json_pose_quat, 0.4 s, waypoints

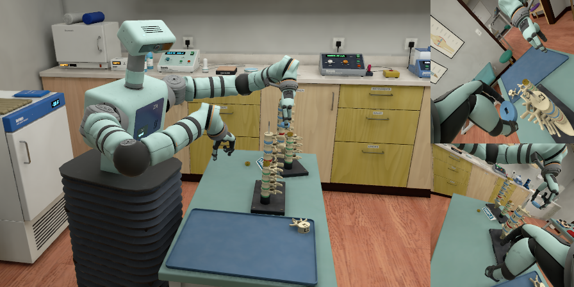R 424 -32 205, -23 13 -96, 50 87 0, 31, tips 13 9 105, 12 69 105, 5 37 62. L 586 160 278, 1 0 -100, -35 94 0, 25, tips 12 -12 104, 13 -64 105, 6 -37 54. Base. Camera 890 -1167 724, -37 86 -36, 92 39 -1
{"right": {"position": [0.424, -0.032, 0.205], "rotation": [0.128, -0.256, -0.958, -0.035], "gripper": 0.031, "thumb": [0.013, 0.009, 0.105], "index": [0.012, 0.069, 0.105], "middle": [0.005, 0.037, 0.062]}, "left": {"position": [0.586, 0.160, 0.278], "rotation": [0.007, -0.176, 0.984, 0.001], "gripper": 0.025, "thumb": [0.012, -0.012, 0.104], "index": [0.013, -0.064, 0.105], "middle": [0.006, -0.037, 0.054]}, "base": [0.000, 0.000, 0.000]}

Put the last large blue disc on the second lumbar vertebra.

{"right": {"index": [0.013, 0.070, 0.105], "middle": [0.005, 0.036, 0.061]}, "left": {"position": [0.532, 0.149, 0.307], "rotation": [-0.001, -0.119, 0.993, 0.002], "gripper": 0.011, "thumb": [0.012, -0.021, 0.104], "index": [0.013, -0.056, 0.104], "middle": [0.006, -0.038, 0.053]}}
